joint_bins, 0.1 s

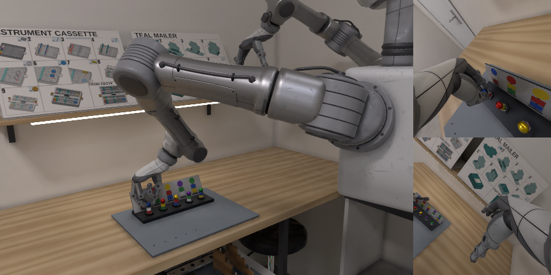R joints 102 65 -56 106 -95 97 -117, 544 -140 452, 0 0 -100, 100 0 0, 104, tips 9 -10 133, 25 112 135, 7 113 135, -11 113 131. L joints 97 48 -122 110 61 -73 145, 661 238 62, 0 1 -100, -60 -80 0, 6, tips 17 -39 134, 25 -60 135, 6 -62 135, -11 -44 64. Torso joints 744. Base. Camera -158 824 497, 67 -70 -23, -73 -69 -2

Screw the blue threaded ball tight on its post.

128 128 128 128 128 128 128 255 128 128 128 128 128 128 128 128 128 128 128 128 126 138 125 132 103 149 103 0 128 128 128 128 128 128 128 128 128 128 128 127 128 128 128 128
